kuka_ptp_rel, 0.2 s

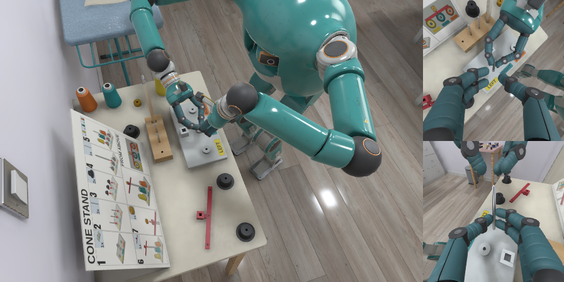R joints 95 59 -68 111 112 -30 51, 472 72 111, -1 89 -46, 100 3 4, 2, tips 0 -9 146, 12 11 147, -12 9 147. L joints 102 77 -51 117 -71 77 -89, 469 120 181, 6 -45 -89, -91 -40 14, 15, tips 0 17 146, 12 -15 147, -12 -15 147. Torso joints 354. Base. Camera 784 523 964, -31 -38 -87, -79 61 2

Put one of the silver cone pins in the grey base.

R: GRIP(0.0)
L: PTP_REL {A1 -0.78, A2 -1.95, A3 -1.66, A4 0.91, A5 -3.52, A6 -0.77, A7 2.05}
L: GRIP(15.4)
